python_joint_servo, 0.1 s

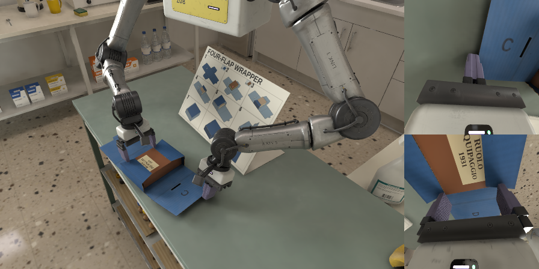R joints 21 24 -63 105 30 -88 -18, 344 -58 55, 2 10 -99, 99 -15 1, 94. L joints 6 47 -57 113 14 -64 56, 326 227 24, 33 -6 -94, -13 -99 1, 0. Torso joints 523. Base. Camera 774 564 719, -60 -48 -64, -62 78 -1
right.servo_j([0.359, 0.413, -1.092, 1.836, 0.532, -1.531, -0.317])
right.gripper.move(0.094)
left.servo_j([0.112, 0.816, -1.003, 1.980, 0.237, -1.115, 0.975])
left.gripper.move(0.000)
torso.move(0.523)
base.move(0.000, 0.000, 0.000)

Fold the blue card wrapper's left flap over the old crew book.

right.servo_j([0.355, 0.409, -1.096, 1.828, 0.529, -1.531, -0.316])
left.servo_j([0.087, 0.851, -0.962, 2.010, 0.314, -1.034, 1.011])
